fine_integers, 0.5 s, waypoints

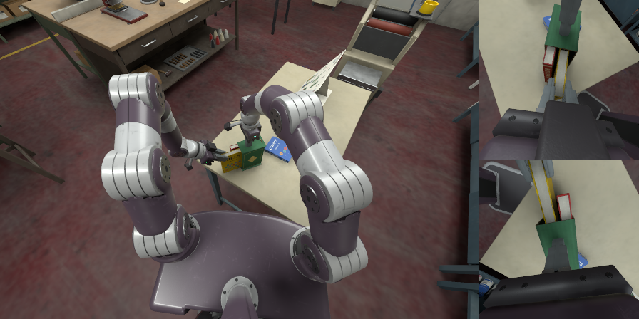R 484 17 969, -1 -1 -100, 89 46 -1, 0. L 421 123 947, 33 -64 -70, -89 -47 1, 20. Base. Camera 9 8 1627, 51 5 -86, 10 -99 0
48394,1712,96895,-16361,-26778,153,0,42055,12326,94654,22036,-13238,9172,1952,0,0,0

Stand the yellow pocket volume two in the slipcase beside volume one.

48388,1690,96517,-16363,-26782,189,0,44100,10106,94731,21927,-13384,9049,4,5,18,2
